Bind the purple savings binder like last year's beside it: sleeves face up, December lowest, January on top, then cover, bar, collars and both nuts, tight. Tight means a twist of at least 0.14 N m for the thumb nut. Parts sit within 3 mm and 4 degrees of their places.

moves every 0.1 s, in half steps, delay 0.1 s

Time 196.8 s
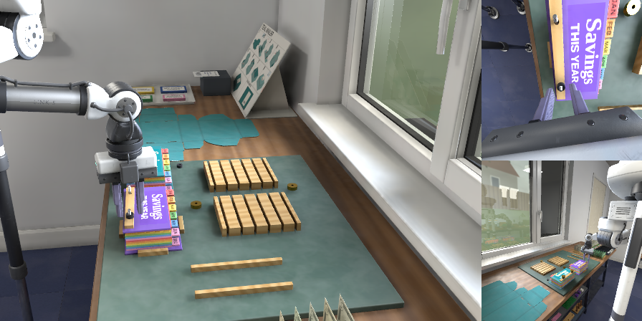C524 R449633483501600500594499535030e367559452

R513472586499468502500
R515488598499464502503e577496493
R516498604502462501500e589498501
R515500605502462501500
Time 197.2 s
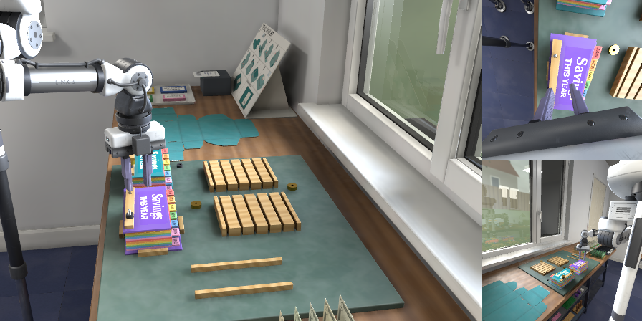C524 R452628503500600499582500557030e383557451

R515500605500462500500
R518500605501464498500
R516500604501464498500
R516498604500462500500
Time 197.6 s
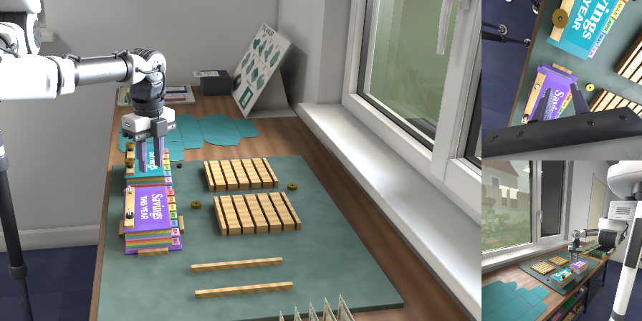C524 R456628526500600500563500577033e406559455

R516498604502462501500e614502547
R518500605502462501500
R516498604500462500500
R515498605500464500503
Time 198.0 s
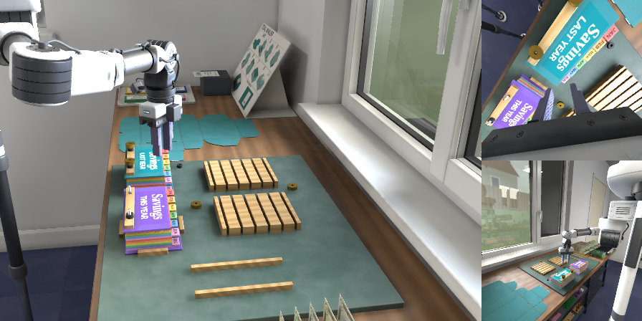C524 R459628549500600500538501593033e432560467

R516500604501464498500
R517504602503464499500
R514514588502468501500e568510577
R509528569500474500500e550514564
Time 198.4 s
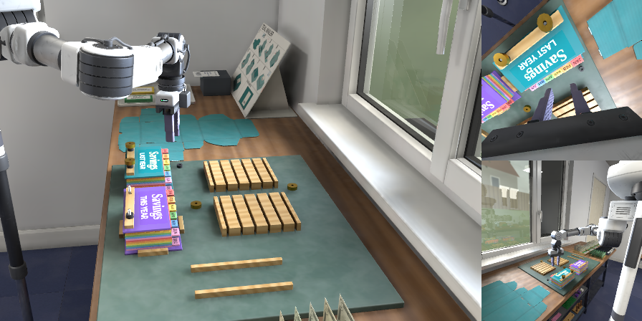C524 R463628572500600500512500599036e450563485

R508542545501484498500e529522541
R505550526502492501500e515528526
R502554513500496500500e508526514
R500556504501498498500e502524508
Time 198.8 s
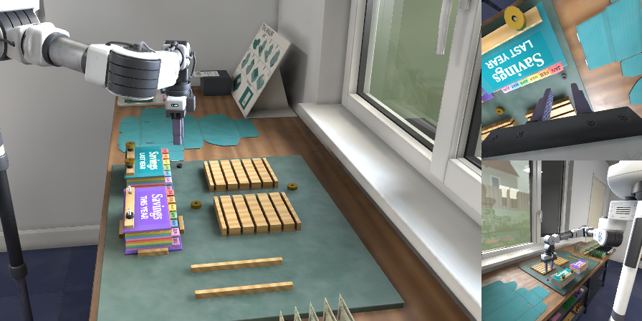C524 R464638581499600500500500600036e455568493

R499550502e498524503
R500542500
R501528498500500500500
R501512498
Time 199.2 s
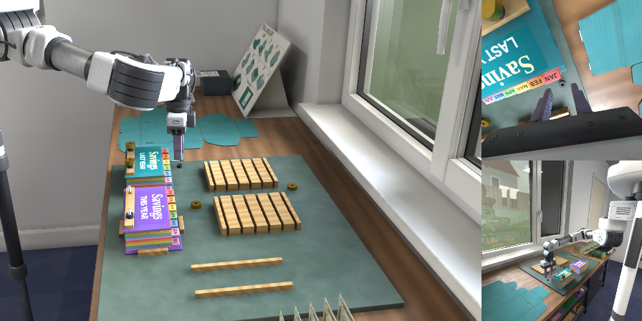C524 R464648581500600500500500600036e454572493

hold
hold
hold
R501512503
R501526503
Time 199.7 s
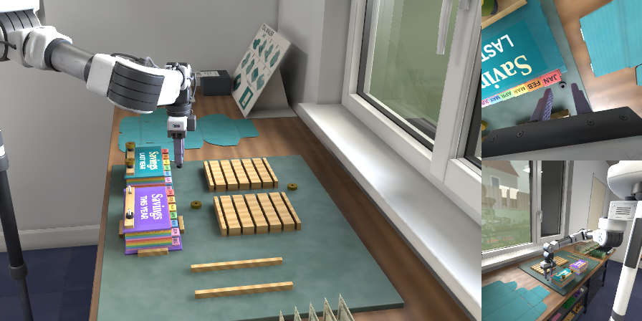C524 R464649581500600500500500600036e455573494

R501530503
R502526501
R500514500
R500504500
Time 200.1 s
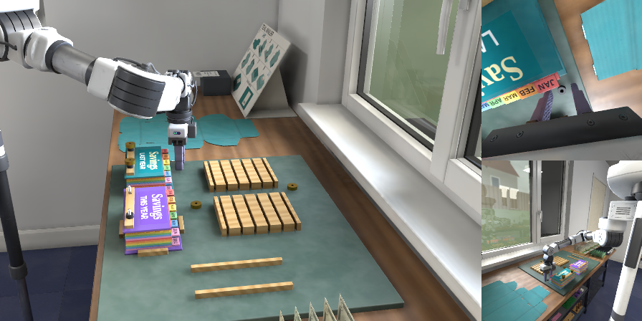C524 R465655581500600500500500600036e454576494

hold
R500504500500500500464
hold
hold
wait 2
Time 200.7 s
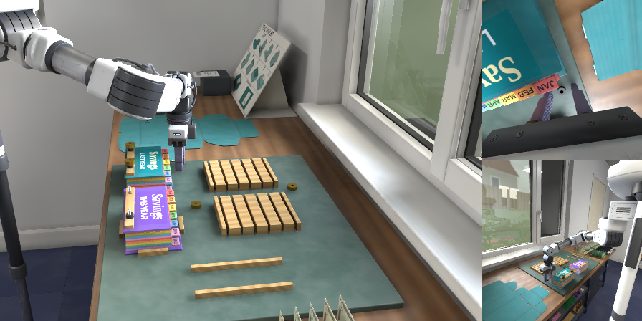C524 R465655581500600500500500600026e454576494

hold
hold
hold
R500480500
R500452500
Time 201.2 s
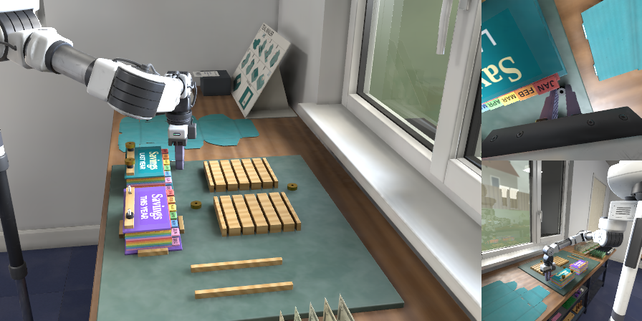C524 R465655581500600500500500600015e454575494

R500424500
R499408494
R495408478
R490418456e473450455
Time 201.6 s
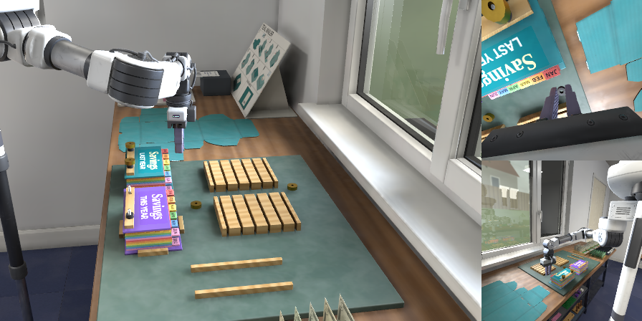C524 R464637580500600500500500600015e454566491

R486448428e450462432
R482478407e429478417
R479494398500500500500e414482412
R478498398
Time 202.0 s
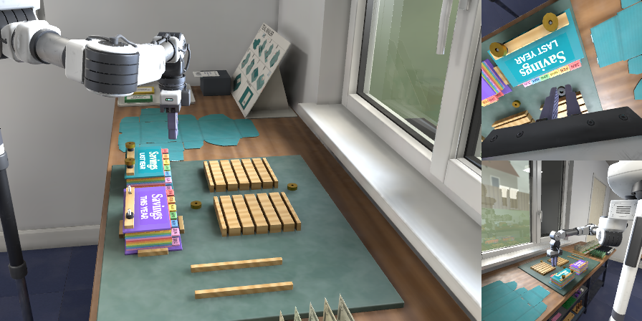C524 R461628564500600500500500600015e439560473

R478498398
R478498398
R480498399
R480498399
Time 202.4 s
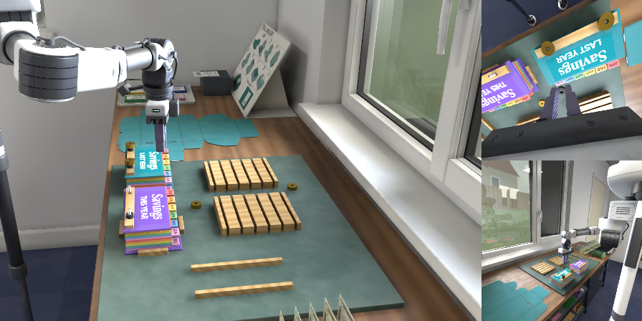C524 R456627541500600501500499600015e415557458

R476498401e383480461
R472498408e389478474
R465500434e409486484
R460502459e425490489
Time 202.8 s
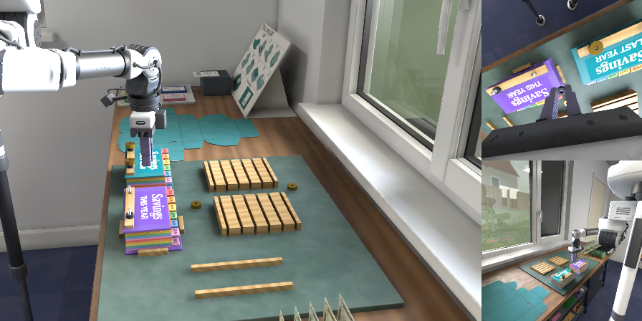C524 R450627520500600500500500600015e391554452

R468506468
R478514470
R487516471
R492512474
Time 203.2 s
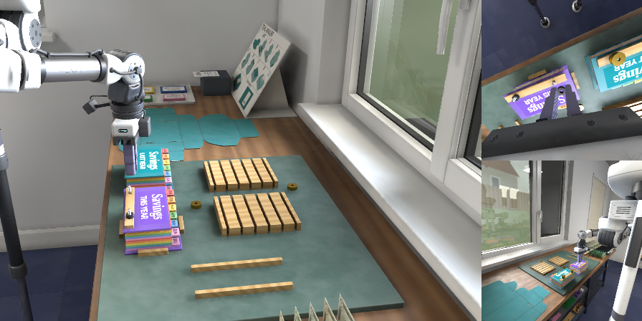C524 R444629513500600500500500600015e380553451

R496506483
hold
hold
hold
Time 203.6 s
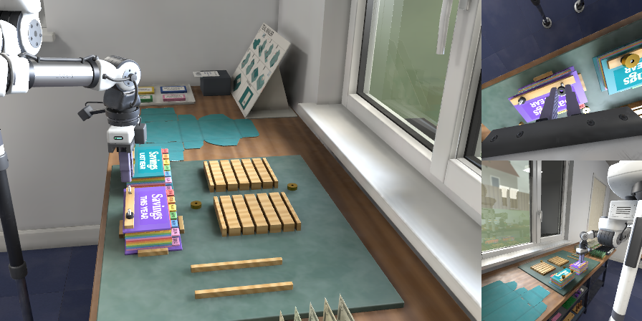C524 R443630510500600500500500600015e378554451

hold
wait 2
R502502501
R504506500
R504510500
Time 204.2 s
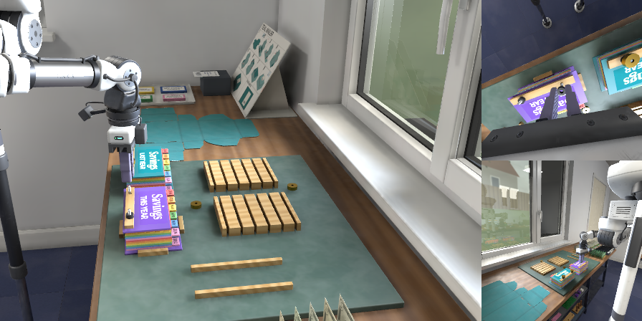C524 R444631510500600500500500600015e379554451

R504512500
R503510499
R502510501
R500510500
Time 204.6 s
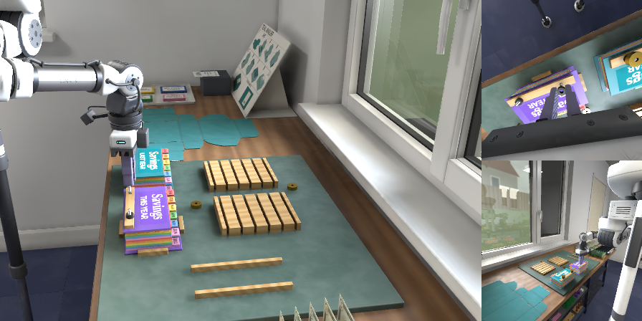C524 R444633510500600500500500600015e380555451

R500512500
R500512500
R500510500
R500510500
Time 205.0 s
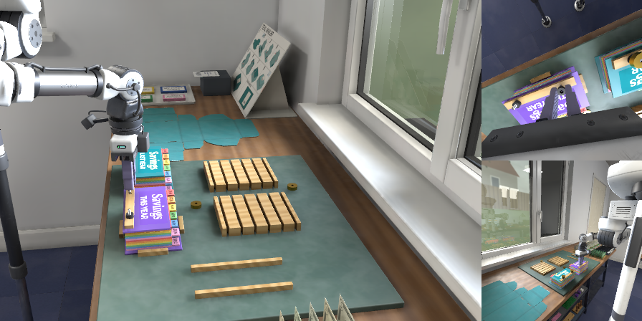C524 R444635510500600500500500600015e380557451

R500510500
R500512500
R500512500
R500510500
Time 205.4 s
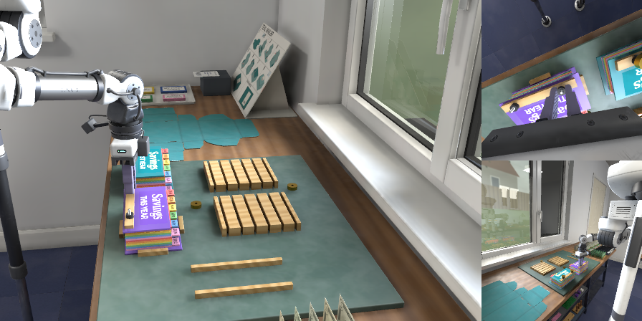C524 R444638510500600500500500600015e380558451

R500510500
R500508500
R500500500
hold
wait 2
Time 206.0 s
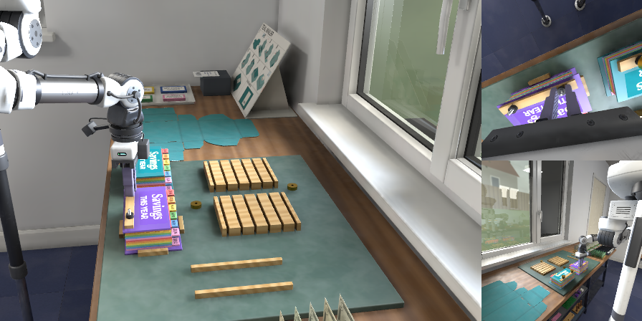C524 R444639510500600500500500600015e380559451

hold
hold
R500500500500500500515
hold
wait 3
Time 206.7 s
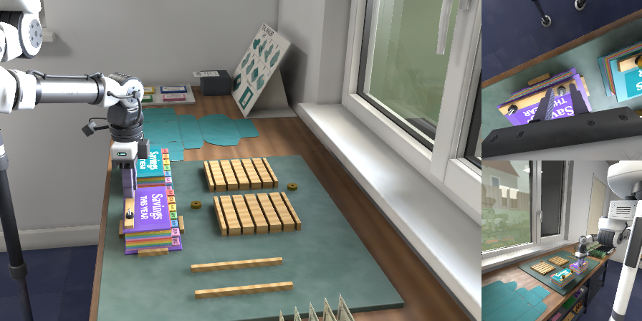C524 R444639510500600500500500600030e380559451

R502484501
R502462501500500500504
R523452509
R553454521500500500505
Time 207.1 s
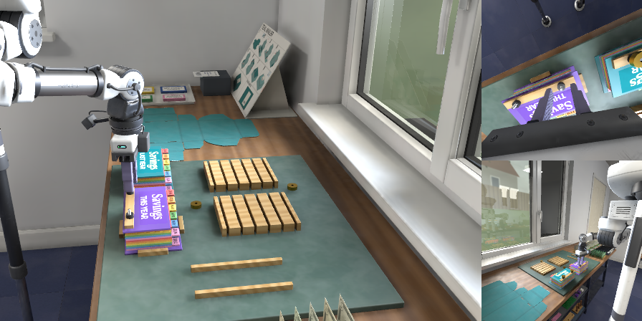C524 R446632511500600500500500600034e382556451

R578470529
R589486534500500500504
R595498537
R595504537e601510527
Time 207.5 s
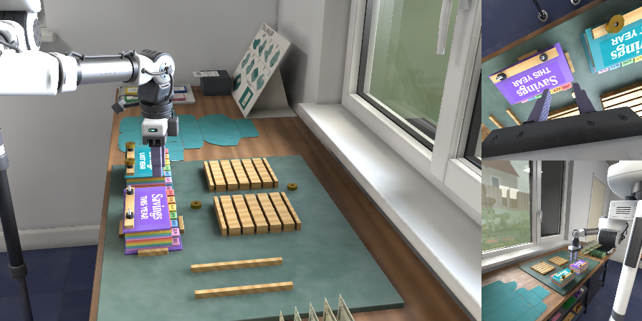C524 R465628518500600500500500600043e403556454

R580516530e582508527
R559528522500500500503
R538542514
R521550508
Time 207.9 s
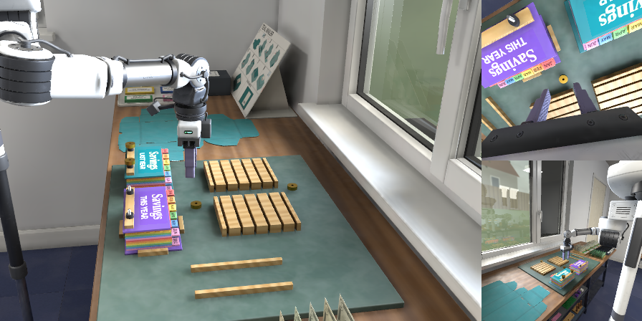C524 R479634524499600500500500600046e418560460

R509554505
R503554502
R500550500
R500542500
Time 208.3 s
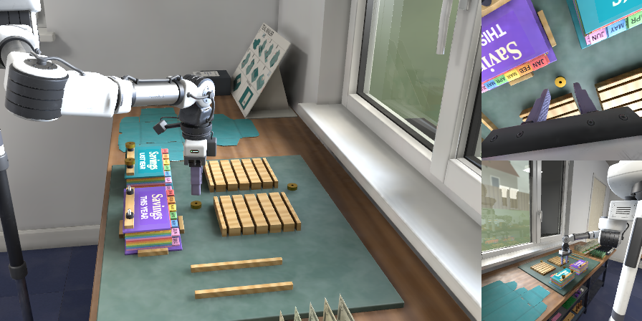C524 R480645524500600500500500600046e420567461

R500526500
R500510500
R500502500
hold
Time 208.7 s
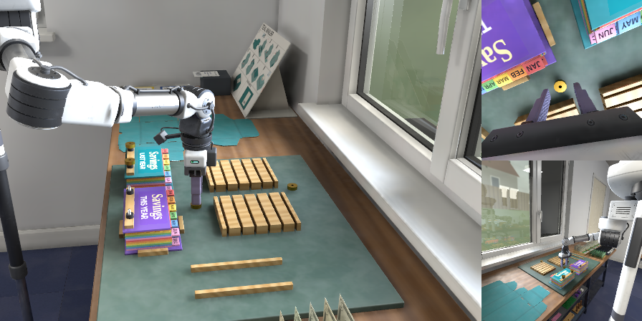C524 R480649524500600500500500600046e420569461

hold
R499514497
R499526494501500498500
R498530496
R497526498e502508504
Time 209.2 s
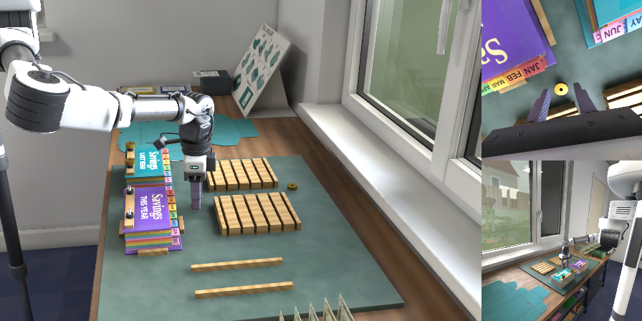C524 R480653523500600500500500600046e419571461

R500516500
hold
hold
R500506500502500501460
R500506500502500501460
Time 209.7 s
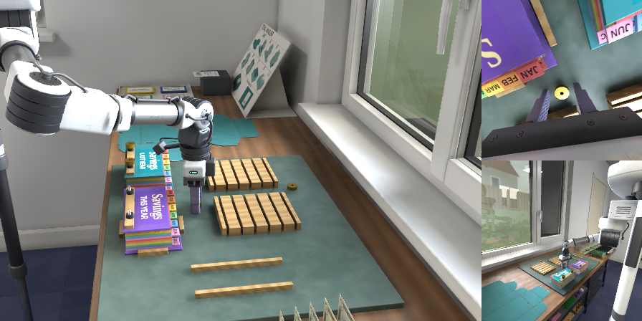C524 R479655523500600500500500600046e419571461

R500506500500500500460
R501506503503500499461
hold
hold
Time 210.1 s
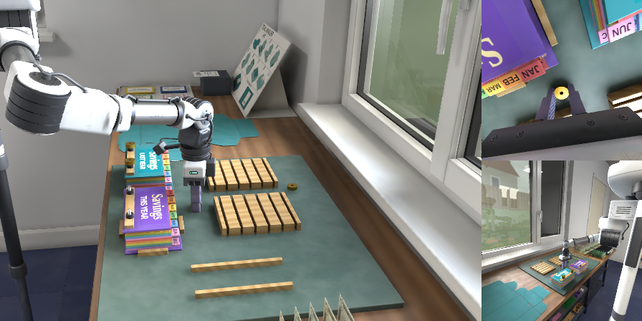C524 R480655523500600500500500600024e419571461

hold
hold
R499482502
R499456502
R500426500500500500500
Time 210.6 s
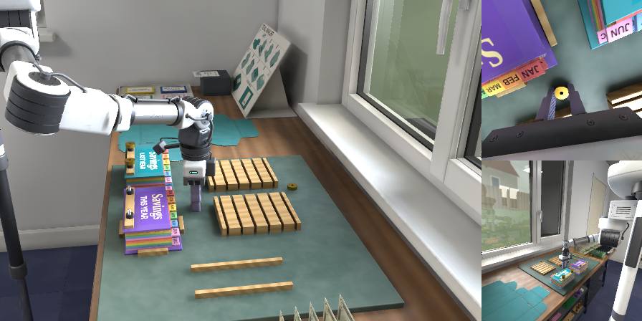C524 R480652523500600501500499600024e418569461

R497408498
R481406493499492502500e479440485
R462416486499486502500
R436444475500476500500
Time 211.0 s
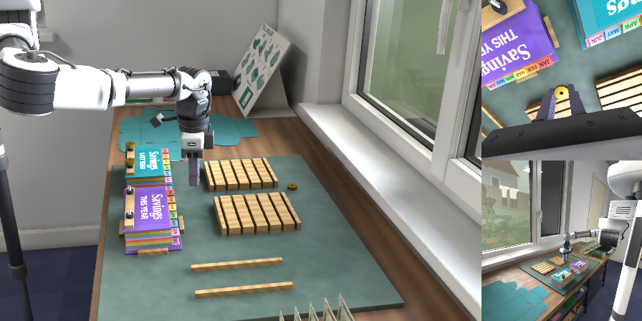C524 R477633522500600500496500600024e414558458

R414472468500468500500
R409488465500466500500
R412494467500468500500e404482484
R427502474499476502500e420484486
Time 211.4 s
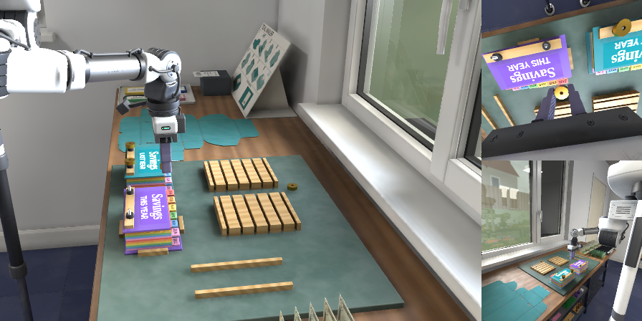C524 R459627515501600500474500596024e393553452

R444504480501484503500e436494493
R457508483502492501500e447498498
R463512487500494500500e454500498
R471510487
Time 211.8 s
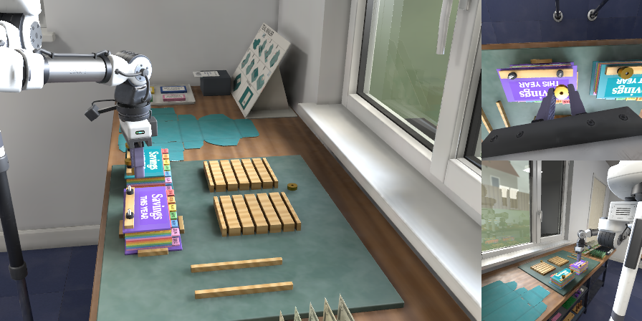C524 R447628511500600501463500593024e380552451

R473512490
R484508495
hold
hold
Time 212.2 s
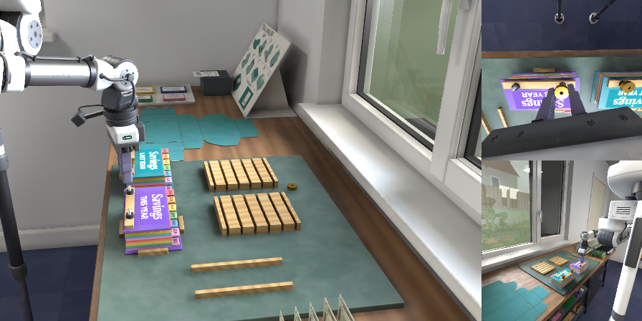C524 R442630510501600500462500593024e376553451

hold
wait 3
R503500499
R504504500
R507506504
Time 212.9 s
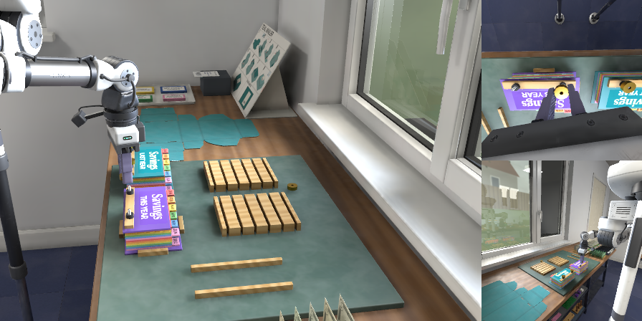C524 R443630510500600500462500593024e377553451

R507508504
R505508503
R503508502
R503508502
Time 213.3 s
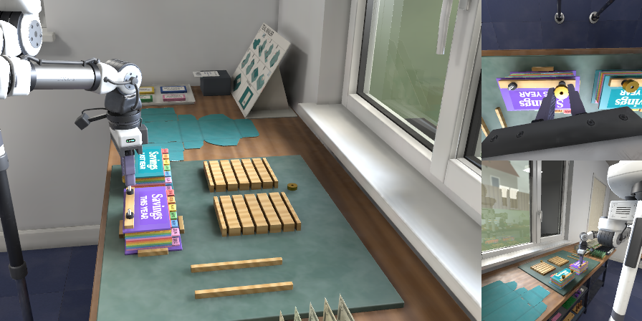C524 R444632510500600500462500593024e379554451

R502510501
R500512500
R500510500
R500510500
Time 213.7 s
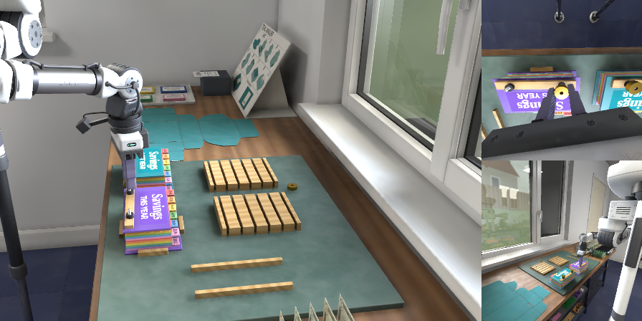C524 R444634510500600500462500593024e379556451

R500510500
R500508500
hold
R500500500
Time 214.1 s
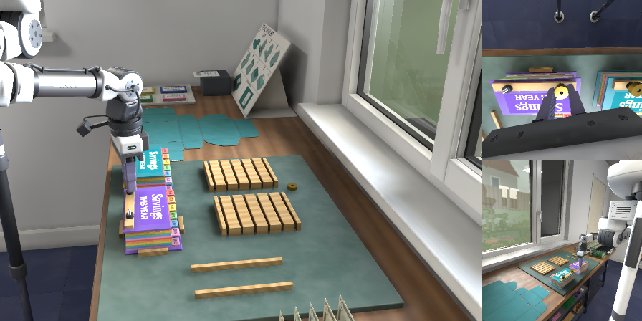C524 R444636510500600500462500593023e380556451

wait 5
R501500498500546500500
R501502498500592500500
R501502498500610500500
R503502499500612500500
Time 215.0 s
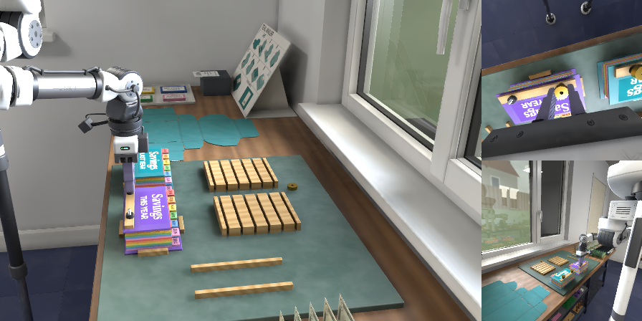C524 R444636510501600500506500600023e378561451

R503502499502610501500
R503502499502610501500
R504502498500612500500
R504502498500612500500
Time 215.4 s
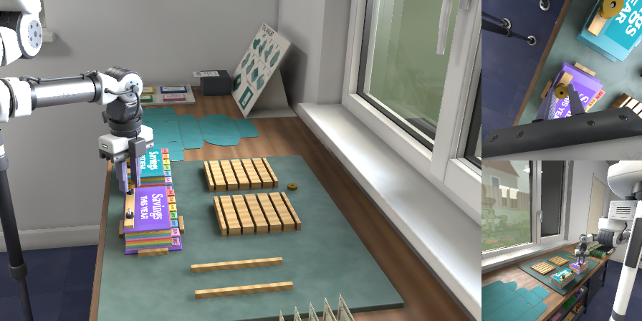C524 R444636510500600500578499563023e376569452

R504500498500610500500
R504500498500610500500
R504502498500612500500
R504502498500612500500
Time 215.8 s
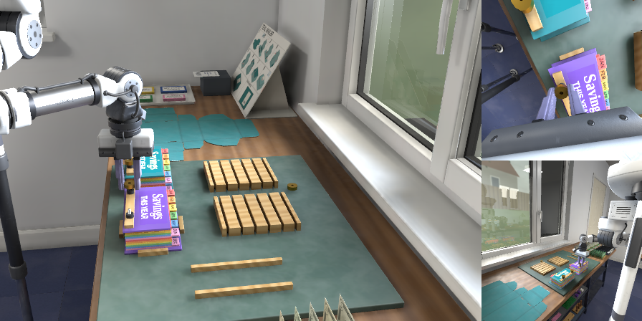C524 R444636510500600500599500484023e374578453

R504502498500612500500
R505502496500612500500
R505502496500612500500e493528507
R505502496501612498500e496504502
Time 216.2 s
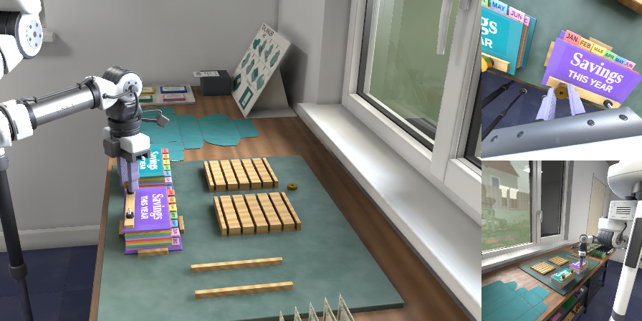C524 R444636510500600500554500416023e373586456

R505502496500612500500e496508502
R503502495500610500500e498496499
R503502495500610500500e496500500
R503502495500612500500e497500501
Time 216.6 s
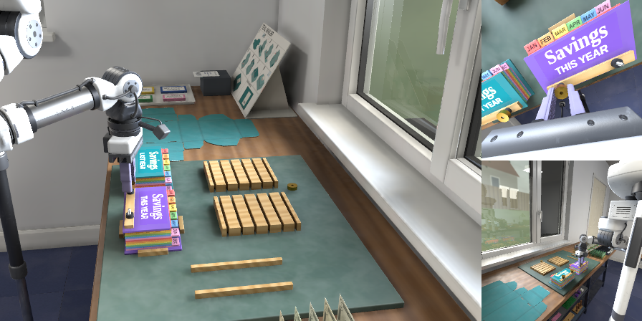C524 R443636511500600501474501403023e372586456

R504500493500612500500e499500502
R504500493498612499500e501494498
R503502495497612501500e502494497
R501502494499612502500e501504503
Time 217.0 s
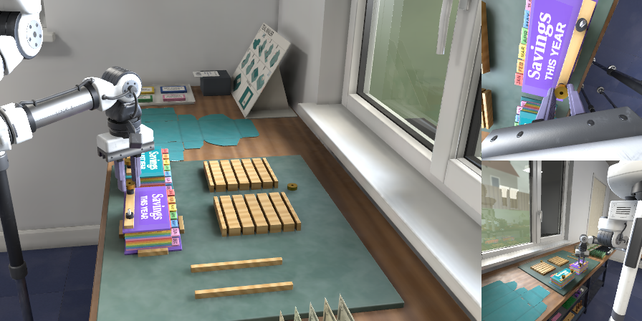C524 R444636511500600501411501455023e373586455

R501500494499612502500e500498500
R501500494499606502500e501506503
R501502494497574501500
R501502494497540501511
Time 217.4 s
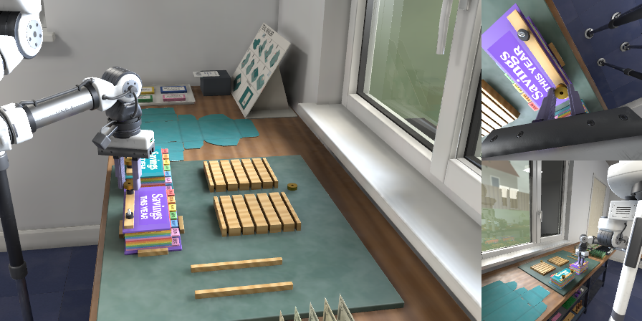C524 R444636511501600501405500531023e372588456

hold
hold
R501500494499494502500
R501500498500482500500
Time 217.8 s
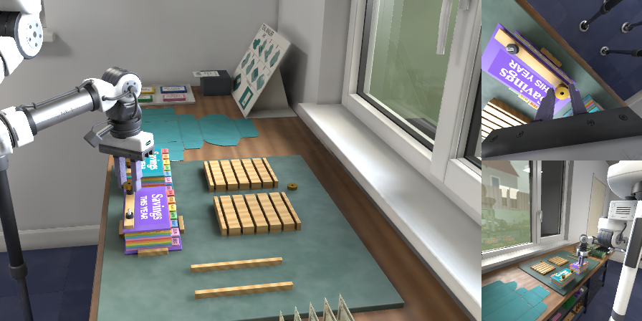C524 R444636510500600500409500541034e372589457

R502500501500446500500
R500500500500410500500e508458486
R500500500500392500500
R500500500500388500500
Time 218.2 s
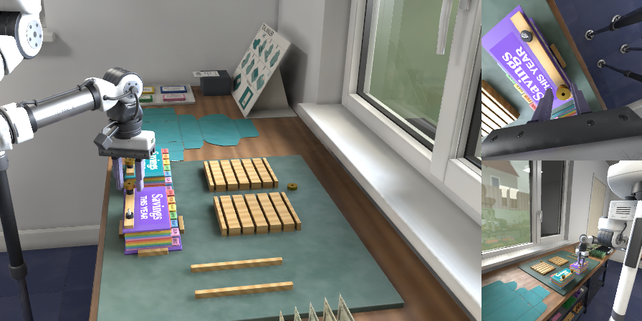C524 R444636510500600500400500494034e374582454

R500500500501390498500e508456491
R500500500501390498500
R500500500500388500500
R500500500500388500500
